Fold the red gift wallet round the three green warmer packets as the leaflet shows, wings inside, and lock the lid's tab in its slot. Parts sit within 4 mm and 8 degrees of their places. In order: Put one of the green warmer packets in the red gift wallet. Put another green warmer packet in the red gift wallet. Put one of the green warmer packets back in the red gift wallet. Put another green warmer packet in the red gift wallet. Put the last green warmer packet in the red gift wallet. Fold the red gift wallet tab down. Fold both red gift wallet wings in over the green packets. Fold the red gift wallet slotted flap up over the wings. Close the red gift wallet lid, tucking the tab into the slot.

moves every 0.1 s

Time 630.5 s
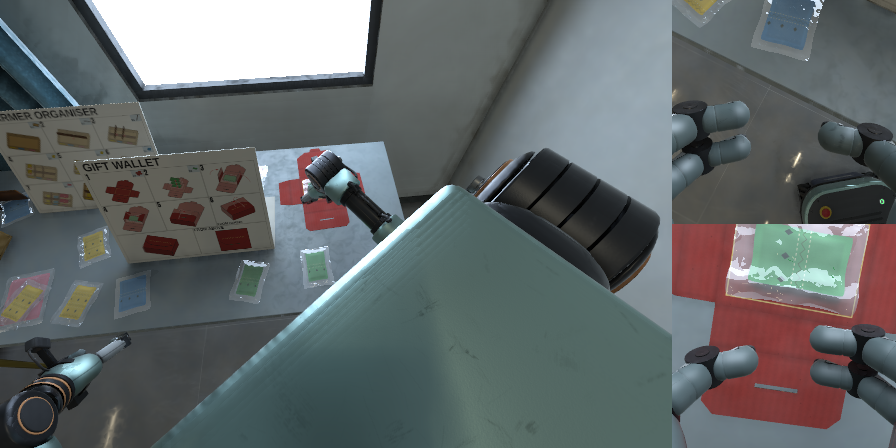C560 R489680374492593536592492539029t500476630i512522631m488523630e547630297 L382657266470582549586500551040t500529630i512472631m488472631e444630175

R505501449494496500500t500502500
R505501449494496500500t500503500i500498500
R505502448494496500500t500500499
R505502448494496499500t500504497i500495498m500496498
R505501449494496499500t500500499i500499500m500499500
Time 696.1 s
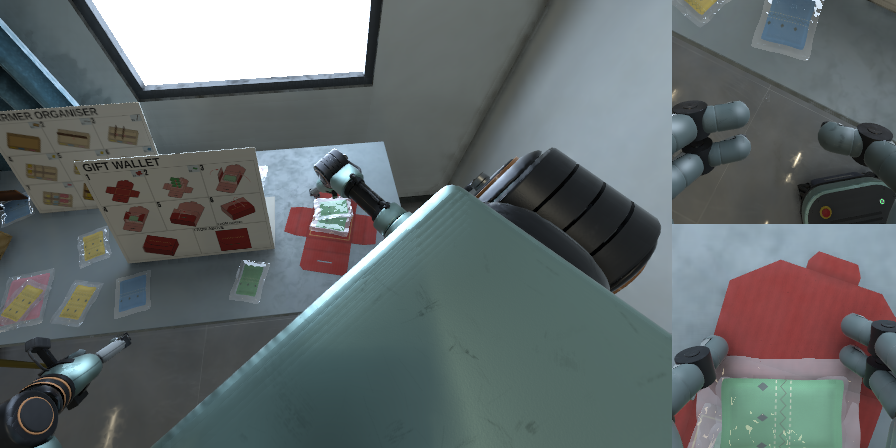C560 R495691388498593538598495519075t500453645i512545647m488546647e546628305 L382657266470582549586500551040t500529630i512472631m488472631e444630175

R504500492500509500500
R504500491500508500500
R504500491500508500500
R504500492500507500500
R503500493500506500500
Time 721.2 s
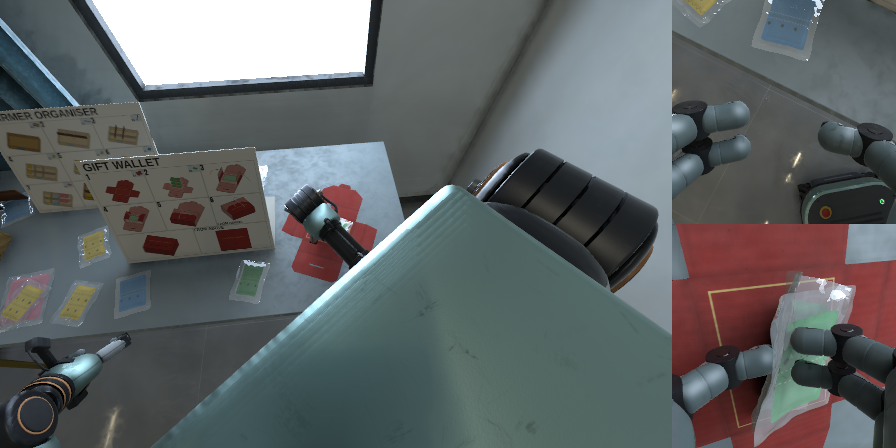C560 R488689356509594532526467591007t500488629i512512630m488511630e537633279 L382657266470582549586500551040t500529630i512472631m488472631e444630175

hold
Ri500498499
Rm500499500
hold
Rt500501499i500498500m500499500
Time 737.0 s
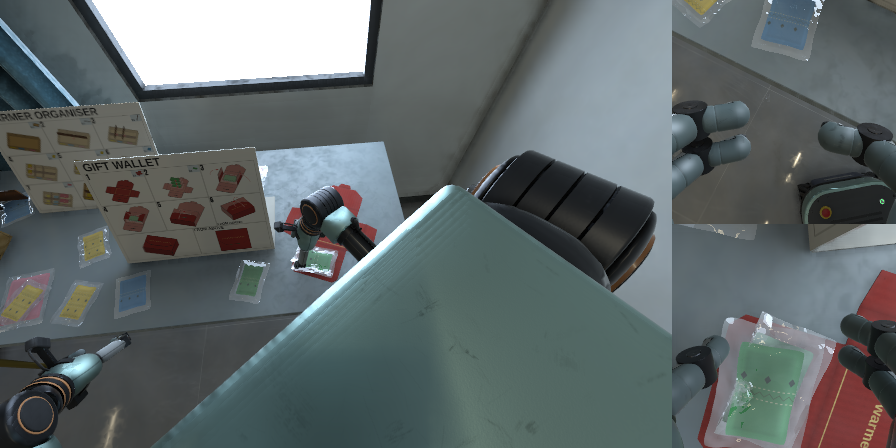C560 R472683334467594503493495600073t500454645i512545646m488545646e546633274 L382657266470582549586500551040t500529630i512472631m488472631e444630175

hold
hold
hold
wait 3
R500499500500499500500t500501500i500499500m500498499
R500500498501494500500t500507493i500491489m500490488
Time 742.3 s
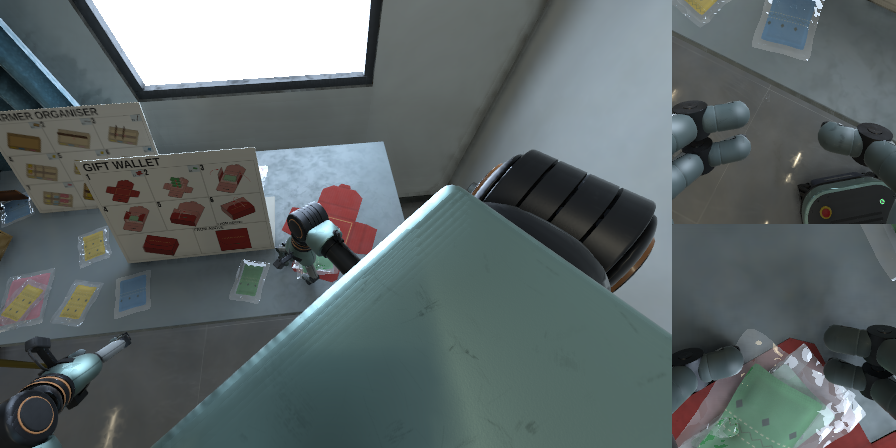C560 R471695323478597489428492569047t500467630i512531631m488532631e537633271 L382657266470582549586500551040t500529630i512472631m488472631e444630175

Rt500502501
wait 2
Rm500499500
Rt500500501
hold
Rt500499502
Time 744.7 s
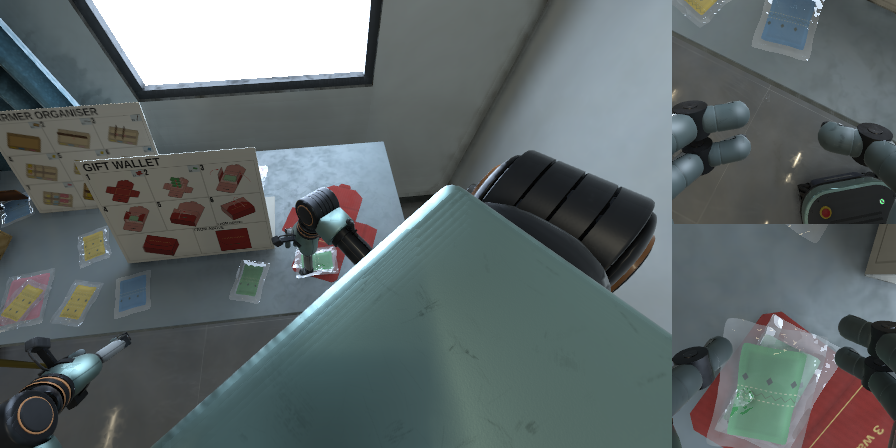C560 R472683328471595494463494593068t500457643i512543644m488542644e543633273 L382657266470582549586500551040t500529630i512472631m488472631e444630175

R502497504498510501500t500500499
R502499501499504501500
R501499500
hold
R500500500
R501508499501501500500
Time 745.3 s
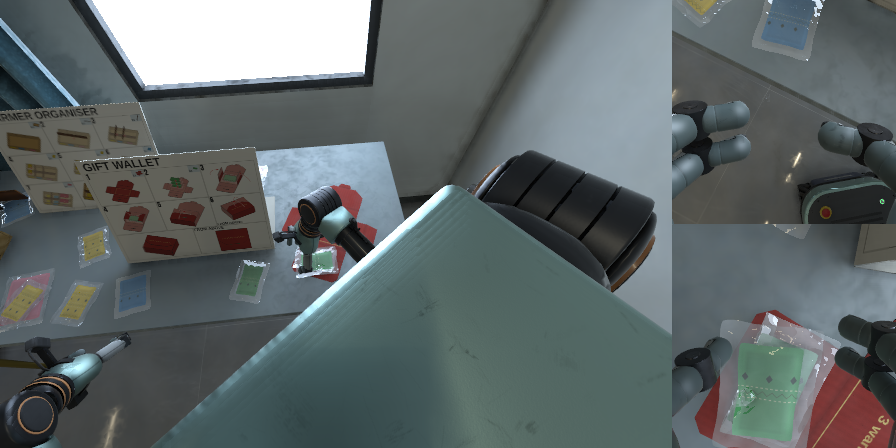C560 R473683329469595495469495595068t500457643i512543645m488542644e545633274 L382657266470582549586500551040t500529630i512472631m488472631e444630175

R501515499502502500500
R501517499
R501514500
R501511500
R501507499
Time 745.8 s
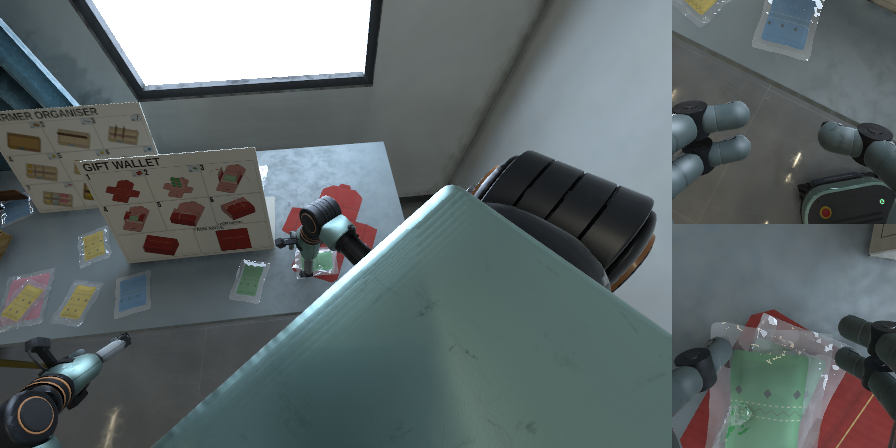C560 R473691329469595497470494595069t500457643i512543645m488542644e545633273 L382657266470582549586500551040t500529630i512472631m488472631e444630175

R501504499
hold
Rt500500501
hold
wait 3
R501500499501501500500t500496503i500502502m500503502
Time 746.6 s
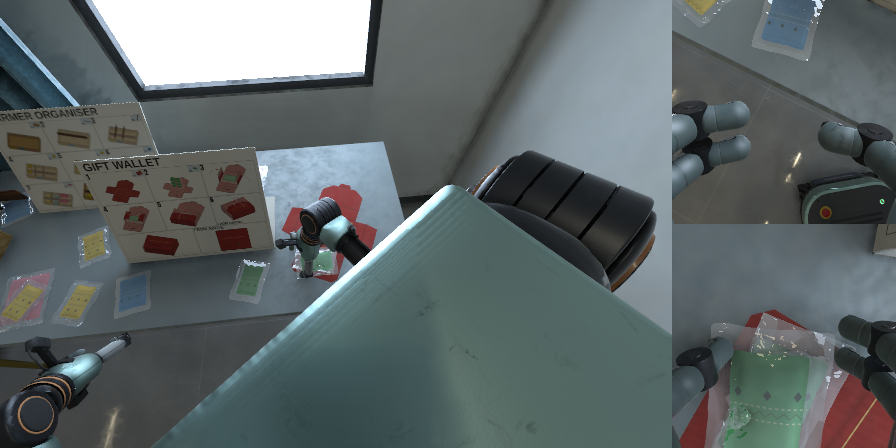C560 R473691329469595497470494595068t500457643i512543645m488542644e545633273 L382657266470582549586500551040t500529630i512472631m488472631e444630175

R502499498t500494503i500504502m500505503
R502500496500501501500t500492503i500504502m500506502
R502501495t500492501m500505501
R502502495500501500500t500489500i500504500m500507500
R502502495t500489500i500504500m500508500
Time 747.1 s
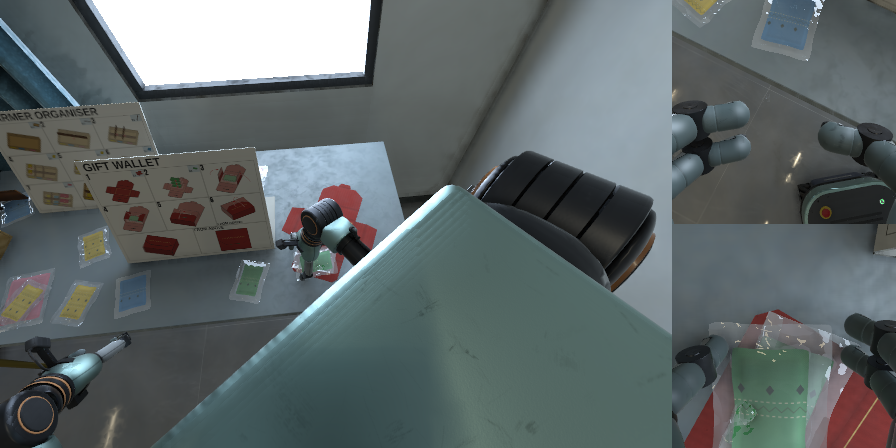C560 R473691328469595497472494596078t500452646i512548647m488547647e545633271 L382657266470582549586500551040t500529630i512472631m488472631e444630175

R502502495500501500500t500487500i500505500m500509500
R502502495500501500500t500488499i500504500m500508500
R501503495t500487498i500505500m500509499
R501503495500501500500t500488498i500505500m500507499
R502503495t500489498i500505500m500507499
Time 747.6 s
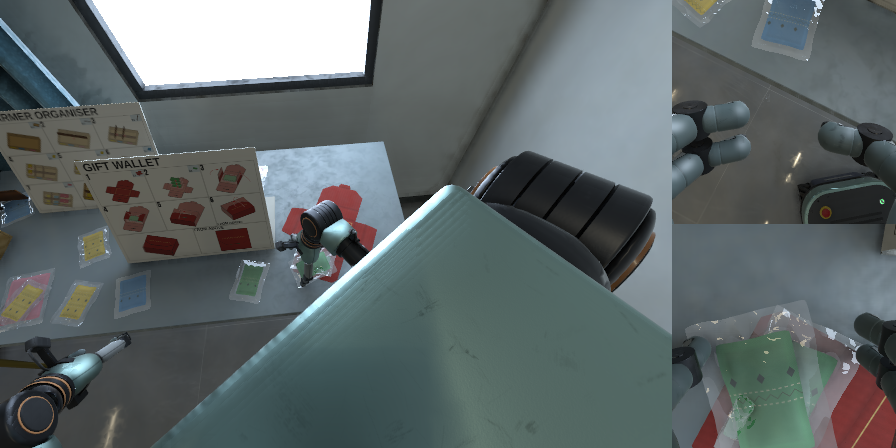C560 R473691326469595497473495596100t500440645i512554647m488559646e545633270 L382657266470582549586500551040t500529630i512472631m488472631e444630175

R502502495t500491498i500504500m500502500
R502502494t500492499i500504500
R502502495t500495499
Rt500498500
Rt500501500m500499500
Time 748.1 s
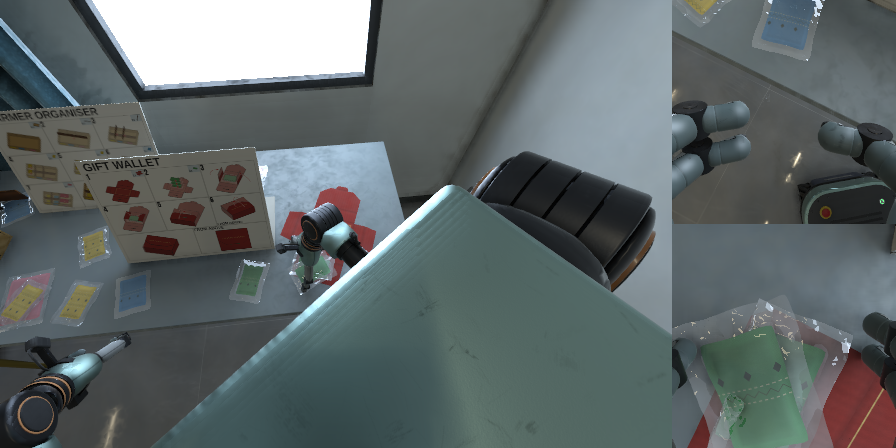C560 R473691325469595497474495596111t500432644i512559647m488561646e545632269 L382657266470582549586500551040t500529630i512472631m488472631e444630175

Rt500502500
Rt500503501
Rt500504501
Rt500505501
R502501499501501500500t500506502
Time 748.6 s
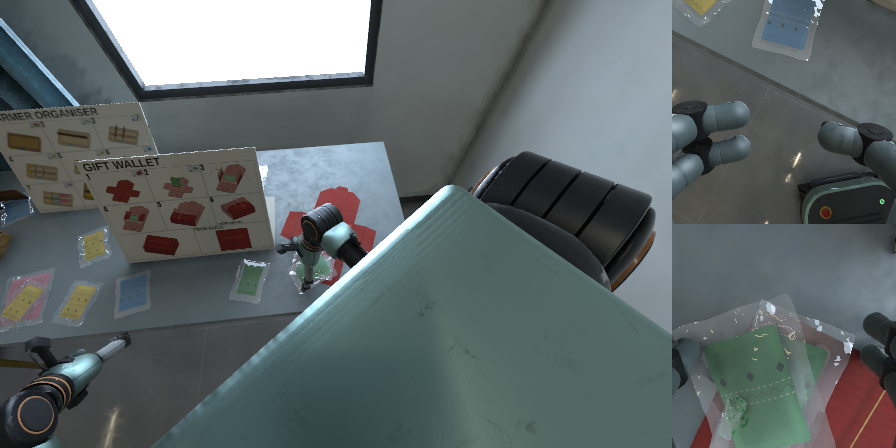C560 R473691325469595496474495596108t500434644i512559647m488560646e545632269 L382657266470582549586500551040t500529630i512472631m488472631e444630175

Rt500506502
R501501500501500500500t500506502
R501502500
Rt500505501
hold
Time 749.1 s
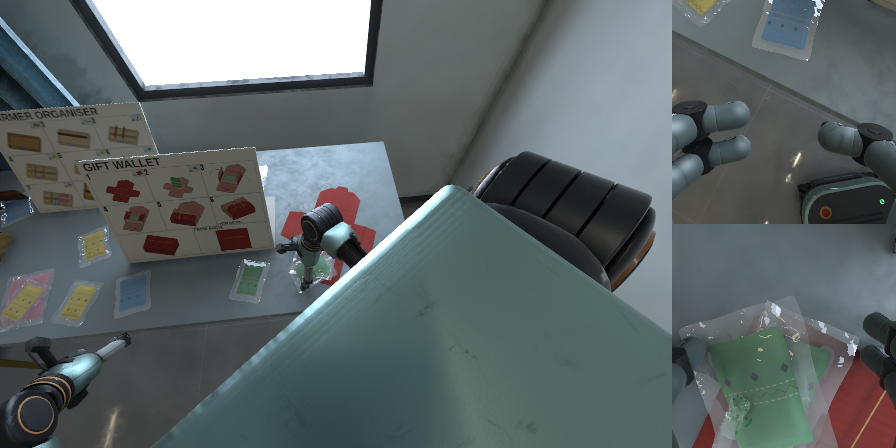C560 R473691325469595496475496597105t500438645i512559647m488560646e545632269 L382657266470582549586500551040t500529630i512472631m488472631e444630175

R502502500
Rt500504501
Rt500504501
hold
hold
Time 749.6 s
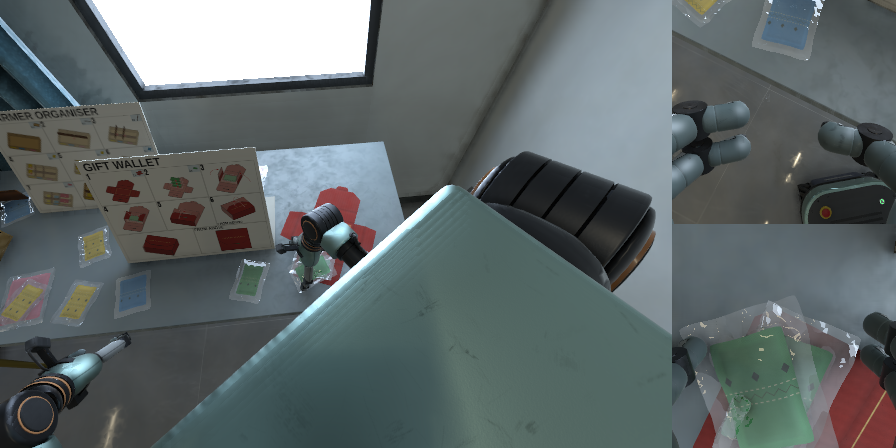C560 R473691324469595496475496597104t500438646i512559647m488560646e545632268 L382657266470582549586500551040t500529630i512472631m488472631e444630175

R502497500
R502491500
R501486500501499500500
R502485499501497500500t500503499i500497499m500495500
R505487497500492500500t500510499i500489500m500487500
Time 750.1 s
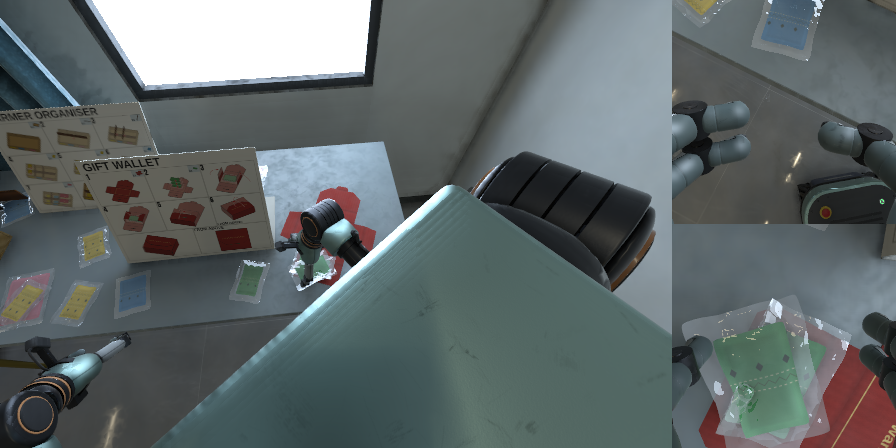C560 R474686324469595496472494596098t500443646i512558647m488558646e546632268 L382657266470582549586500551040t500529630i512472631m488472631e444630175

R508490495500487500500i500488500m500487500
R509491495500484500500t500508500i500488500m500487499
R509491494500484500500t500505500i500495500m500494500
R508492495500486500500t500504500i500495499m500496499
R506494496500490500500t500498499i500499500m500497499
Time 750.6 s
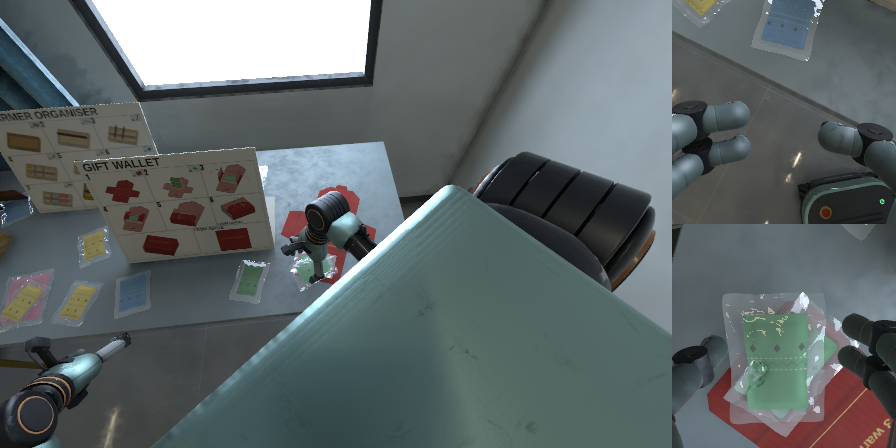C560 R478682322471595489448494585074t500454646i512545646m488544646e549632270 L382657266470582549586500551040t500529630i512472631m488472631e444630175

R503497498499495500500t500497500i500495500m500496499
Rt500499500i500498499m500499500
Rt500502500i500498499m500499500
Rt500505500i500498499m500499500
Rt500502500i500501500m500501500
Rt500504500i500498500m500498500
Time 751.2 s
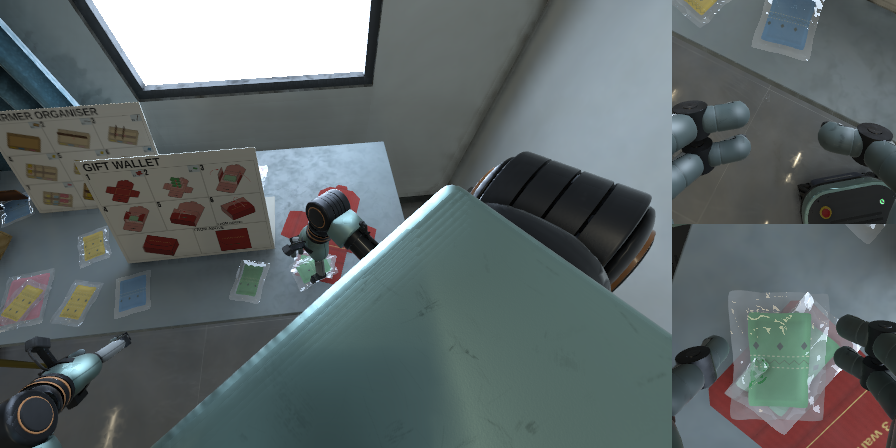C560 R478681321472595487446495584070t500454645i512542645m488542645e550632272 L382657266470582549586500551040t500529630i512472631m488472631e444630175

Rt500502499i500501500m500501500
Rm500501500
Rt500500499
hold
Rt500501498i500500499m500500499
R500503500501503500500t500503500i500498500m500498500
R499507502502506499500t500502498i500499498m500499498
R498512503503509499500t500503500i500498500m500498500
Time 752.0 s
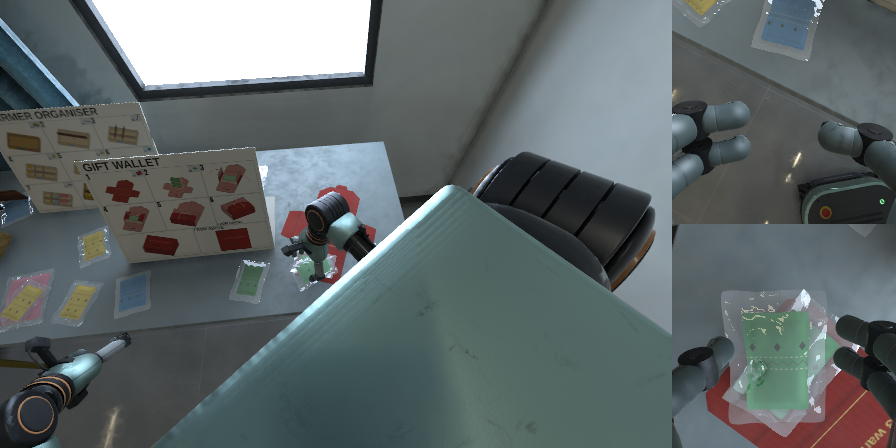C560 R478684322472596490451494587065t500458643i512541644m488541644e549632270 L382657266470582549586500551040t500529630i512472631m488472631e444630175

R496513503503510499500
R497512502502508499500t500499499i500500499m500500499
R498510501502505499500
R500508501501502500500
R501507500i500501499
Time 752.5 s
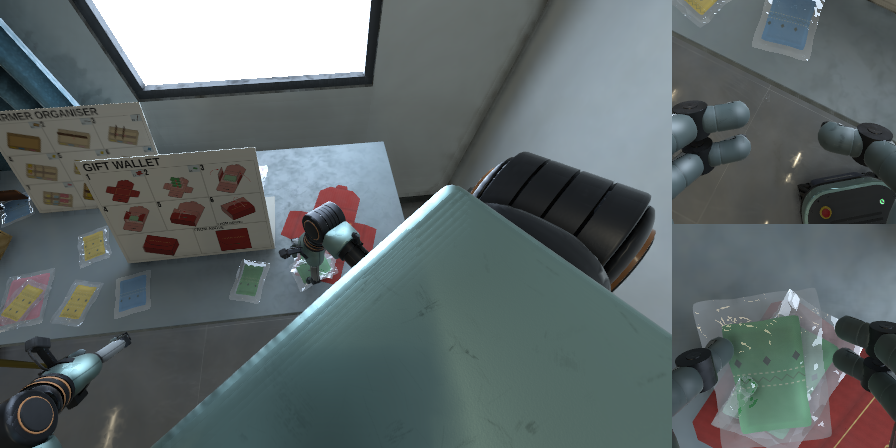C560 R477690323472596496460492591065t500458642i512541643m488540643e547632267 L382657266470582549586500551040t500529630i512472631m488472631e444630175

R502506500
R501506499
hold
hold
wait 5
R501501500499500500500t500499500
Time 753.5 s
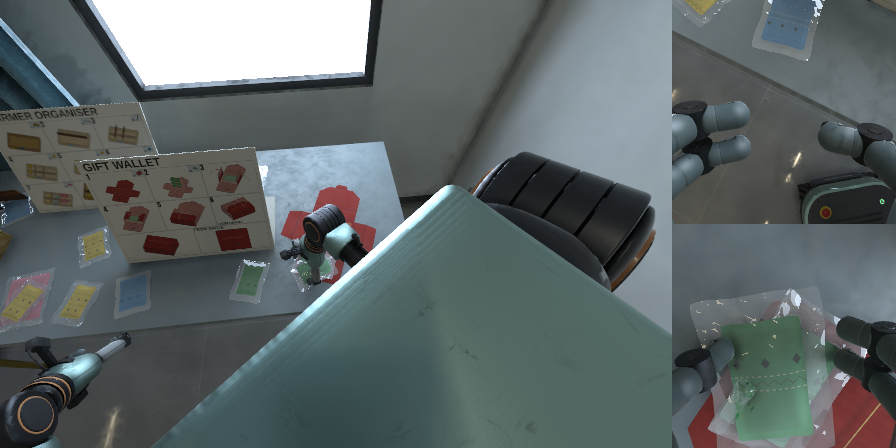C560 R477691323472596496459492591065t500458642i512541643m488541643e547632268 L382657266470582549586500551040t500529630i512472631m488472631e444630175

R501502500498500499500
hold
Rt500496503i500502503m500503503
R502500498500501500500t500496504m500504504
R503499497t500494505i500504504m500506505
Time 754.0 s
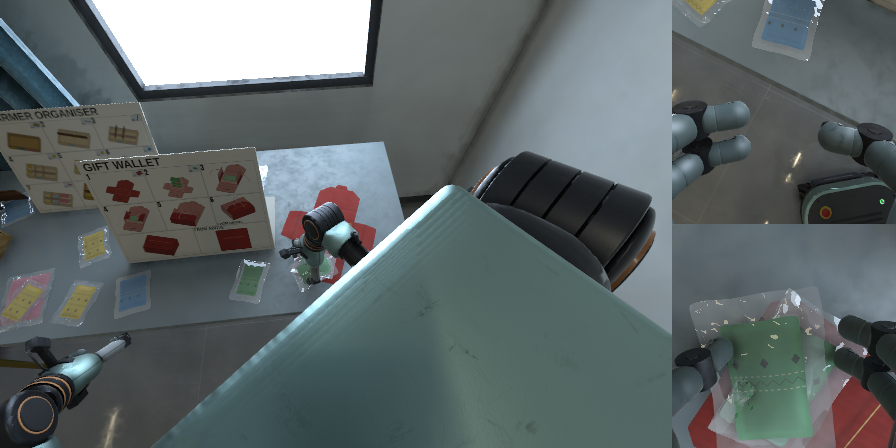C560 R477691324473596494460494591068t500457643i512543645m488541645e546632269 L382657266470582549586500551040t500529630i512472631m488472631e444630175

R503500496t500493504i500503502m500508504
R503501496499501500500t500491502i500503501m500509502
R502502496t500489501i500503500m500509501
R502502496500501500500t500490500m500509500
Rt500491499m500508499
